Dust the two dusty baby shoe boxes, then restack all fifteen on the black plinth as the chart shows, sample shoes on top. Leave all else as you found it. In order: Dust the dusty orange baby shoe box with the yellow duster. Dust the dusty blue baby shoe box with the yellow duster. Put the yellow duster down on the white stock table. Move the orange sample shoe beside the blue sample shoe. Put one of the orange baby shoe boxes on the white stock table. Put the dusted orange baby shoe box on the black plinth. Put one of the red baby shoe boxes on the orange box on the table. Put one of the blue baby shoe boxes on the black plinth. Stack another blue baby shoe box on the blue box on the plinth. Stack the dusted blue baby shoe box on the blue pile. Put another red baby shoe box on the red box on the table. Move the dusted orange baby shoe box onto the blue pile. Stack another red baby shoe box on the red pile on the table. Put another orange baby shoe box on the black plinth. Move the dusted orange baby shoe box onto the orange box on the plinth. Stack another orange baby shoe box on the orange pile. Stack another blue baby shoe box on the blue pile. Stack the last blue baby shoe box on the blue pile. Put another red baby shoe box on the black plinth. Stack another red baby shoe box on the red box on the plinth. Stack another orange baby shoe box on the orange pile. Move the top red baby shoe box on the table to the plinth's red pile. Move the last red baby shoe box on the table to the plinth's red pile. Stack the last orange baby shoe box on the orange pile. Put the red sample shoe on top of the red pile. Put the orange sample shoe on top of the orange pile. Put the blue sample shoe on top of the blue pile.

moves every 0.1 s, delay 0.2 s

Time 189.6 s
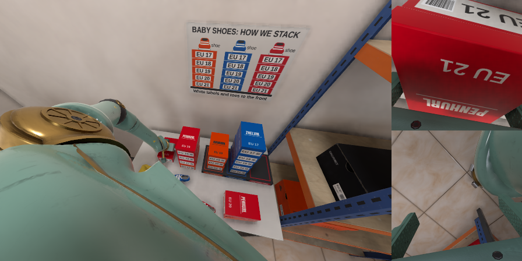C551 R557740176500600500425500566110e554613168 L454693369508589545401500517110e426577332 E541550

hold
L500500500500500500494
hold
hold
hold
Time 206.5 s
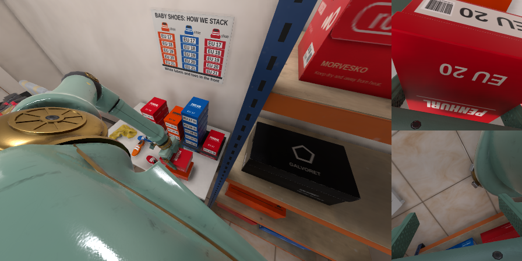C551 R557740176500600500425500566110e554613168 L478660332542589485533500594098e413553334 E541550

L517445513500488500500
L517445514500487499500
L517445514500487499500
L517445513499488500500
L518444514499487500500
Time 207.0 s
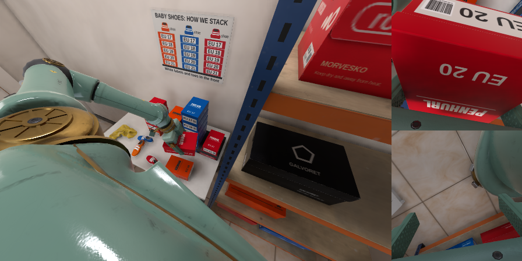C551 R557740176500600500425500566110e554613168 L487631340545589496510500599098e403544328 E541550

L521447516500485500500
L524452520500482500500
L532468526500477500500
L538485532500471500500
L541495535500468500500e547497531
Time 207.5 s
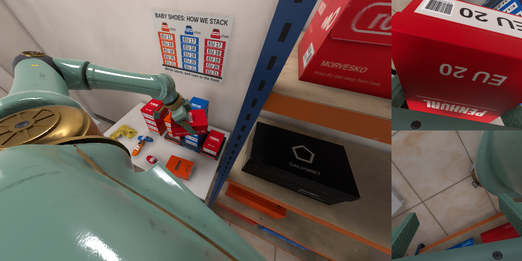C551 R558740176500600500425500566110e554613168 L499606350544589510479500598098e406541331 E541550

L541498535500467499500
L540499535500467499500
L540502534500468500500
L538511532501469500500
L535522529501471500500
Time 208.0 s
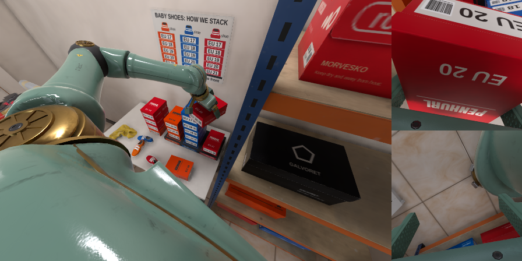C551 R557739176500600500425500566110e554613167 L520605369531589532427500569098e433540345 E541550

L523538520500480500500
L512551510500490500500e530522500
L503558503e520525498
L500559499
L499561498500500499500
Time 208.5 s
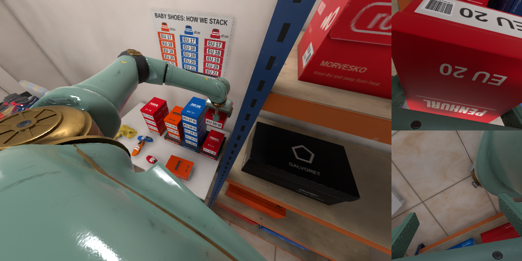C551 R557740176500600500425500566110e554613168 L531626378519589541410500543098e455549347 E541550

L499560498
L499560498
L499559498e520532487
L499550498e519527487
L499538498
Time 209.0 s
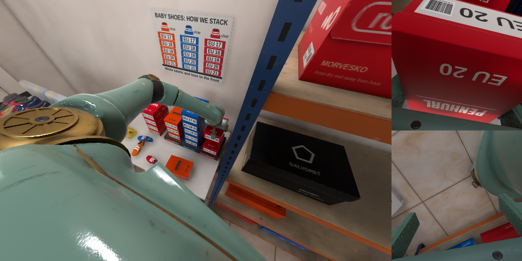C551 R557740176500600500425500566110e554613168 L531657378520589541410500543098e463566342 E541550

L498526498
L498517498
L498511499
L499507500500500500512
hold
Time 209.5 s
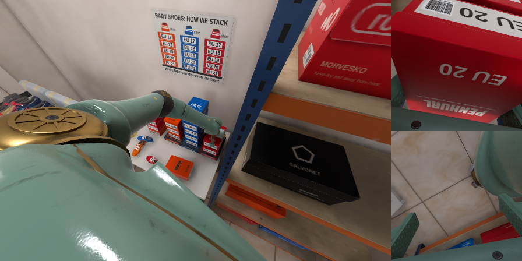C551 R557740176500600500425500566110e554613168 L531671378520589541410500543098e468574338 E541550

hold
hold
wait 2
L500492499
L500481499
L500467500
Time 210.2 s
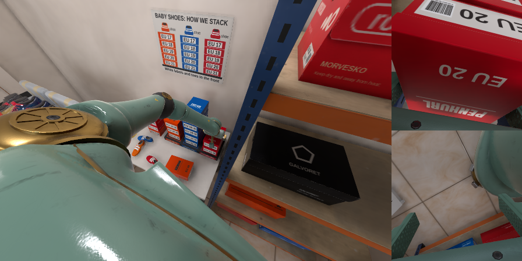C551 R557740176500600500425500566110e554613168 L531671378520589541410500543110e468574338 E541550

L499455501e484471515
L499447501
L500443500
L500442497499502501500
L498444491498505502500
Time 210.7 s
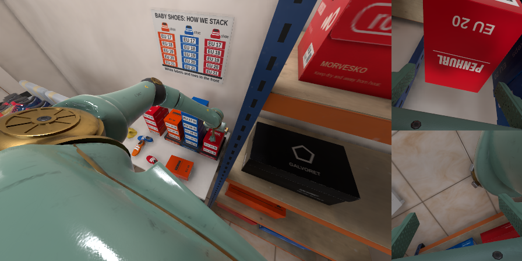C551 R557740176500600500425500566110e554613168 L531650378520589541410501543110e459560345 E541550

L492458474496513503500e477473505
L486475457494522504500e472480502
L481490448493528506500e473487500
L476503448493530507500
L472516452493531508500
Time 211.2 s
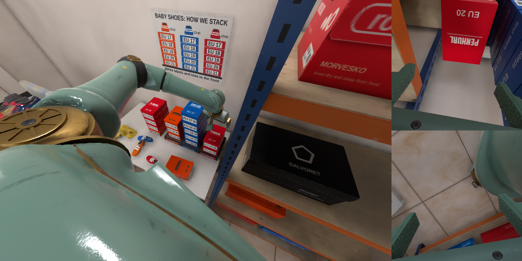C551 R557740176500600500425500566110e554613168 L527628365525592530422500563110e446548347 E541550

L468526456494531508500
L466534464495529508500
L464539470496527508500
L463541476497526508500
L460542480498525508500
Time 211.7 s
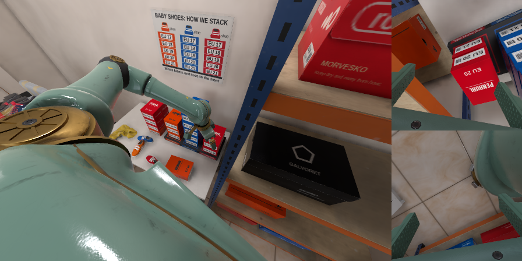C551 R557739176500600500425500566110e554613167 L511640342521597508467500594110e436552345 E541550

L458540485499524508500e494510496
L457539489500524507500e495509496
L456539493501524507500
L456537496502523507500
L462531498502519506500e492514493
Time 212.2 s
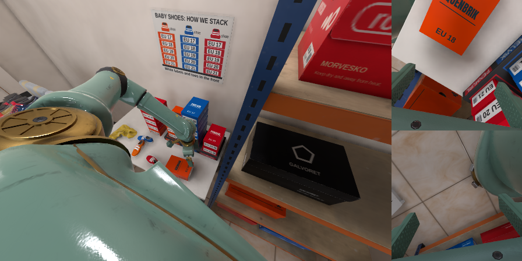C551 R557740176500600500425500566110e554613168 L489662334509600499512500599110e433558342 E541550

L470523499501514504500e491512493
L483512500501508502500
hold
hold
hold
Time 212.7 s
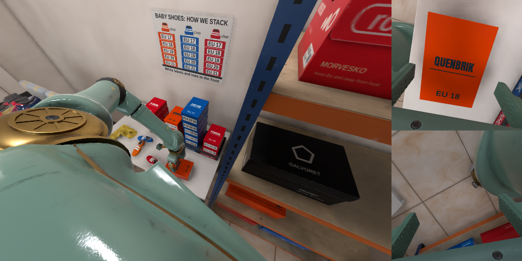C551 R557740176500600500425500566110e554613168 L474674333501600500538500592110e430563340 E541550

hold
L500510497500498501500
L501521495500497501500
L501530496
L501534498
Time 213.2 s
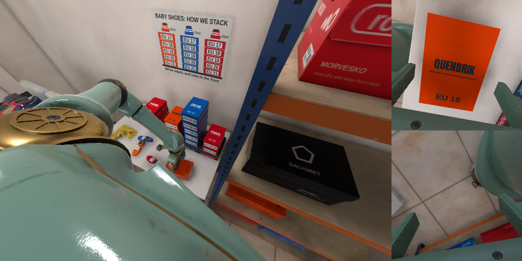C551 R557740176500600500425500566110e554613168 L474680332499600500536500593110e432566340 E541550

L500529499500499499500
L500521499
L500514500
L500509500
L500506500
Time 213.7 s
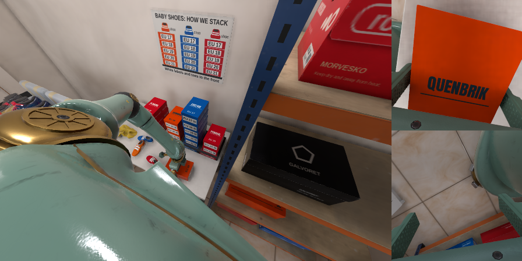C551 R557740176500600500425500566110e554613168 L474692332500600500535500594110e438575337 E541550

L500504500
L500502500
hold
hold
L500500500500500500491
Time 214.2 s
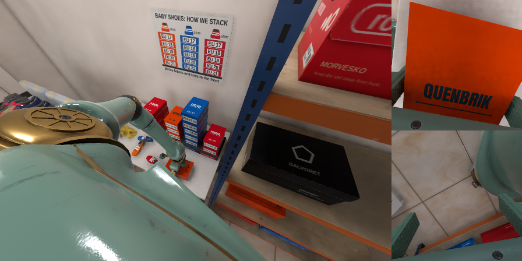C551 R557740176500600500425500566110e554613168 L474694332500600500535500594110e439577336 E541550

hold
L500500500500500500491
L499499499500500500493
hold
L500500500
L500499500
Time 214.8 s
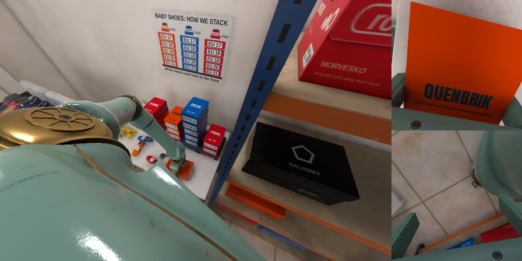C551 R557740176500600500425500566110e554613168 L474694332500600500535500594098e439577336 E541550

L500495500
L500489500
L500485500
L500482500
L500483500
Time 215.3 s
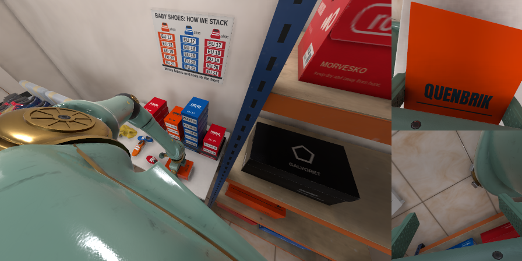C551 R557740176500600500425500566110e554613168 L474691332500600500535500594098e437574337 E541550

L501487500
L501493500
hold
hold
L500488500
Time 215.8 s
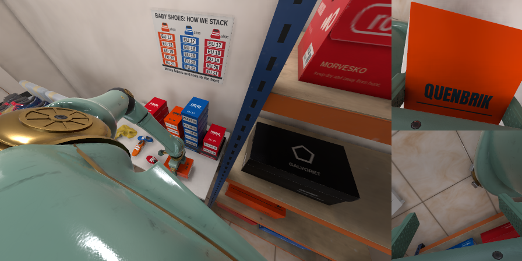C551 R557740176500600500425500566110e554613168 L474685332500600500535500594098e435571338 E541550

L499476500
L499462500e485475505
L500454500500500501500
L500449500
L500448500
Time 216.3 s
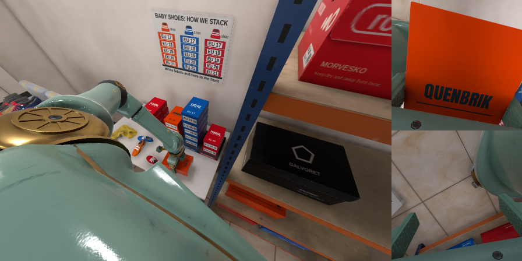C551 R557740176500600500425500566110e554613168 L474671332500600500535500594098e428561340 E541550

L500448500
L500447500
L500447500
L500449500
L500456500
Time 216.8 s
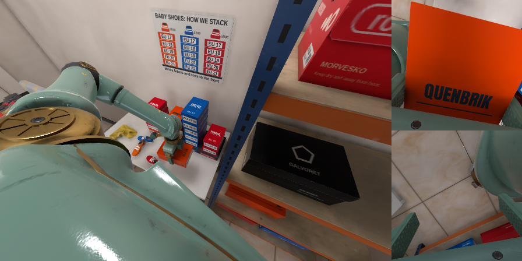C551 R557740176500600500425500566110e554613168 L474643332500600500535500594098e414548336 E541550

L500466500
L500481500
L500493500
hold
hold
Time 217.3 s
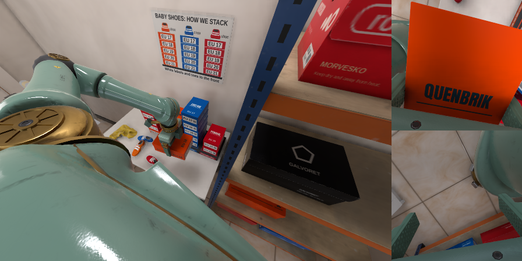C551 R557740176500600500425500566110e554613168 L474628332500600500535500594098e409544333 E541550

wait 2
B500502499
B499507497
B498512495
B496517493
B496522491
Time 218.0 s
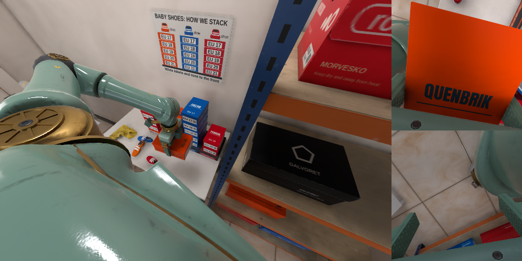C551 R557740176500600500425500566110e552613169 L474628332499600500535500594098e408544334 E541550

B495527488
B494531487
B494535486
B494538484
B493541483
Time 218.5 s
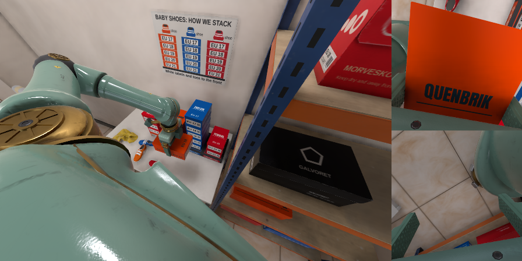C551 R557740176500600500425500566110e551613169 L474628332500600500535500594098e407544335 E541550

B492543482
B492545481
B492546480
B492547480
B492547481
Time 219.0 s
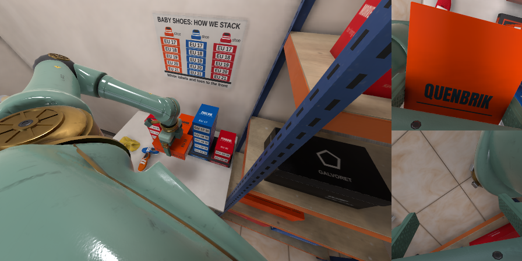C551 R557740176500600500425500566110e551613169 L474628332500600500535500594098e407544335 E541550

B492547481
B493544481
B493543481
B493540483
B493538484
